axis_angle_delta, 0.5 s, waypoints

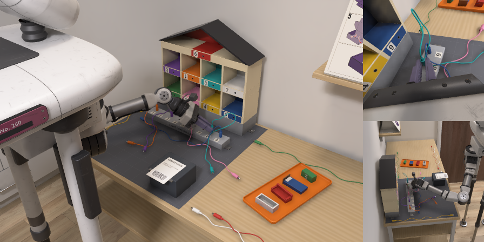R 790 -21 55, 42 -70 -58, -86 -51 -1, 11. Base. Camera -218 -740 865, 64 55 -53, 64 -77 -2

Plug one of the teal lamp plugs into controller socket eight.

position: 0.0 0.0 -1.5; rotation: 0.80 0.58 -0.13 0.1; gripper: 0.0
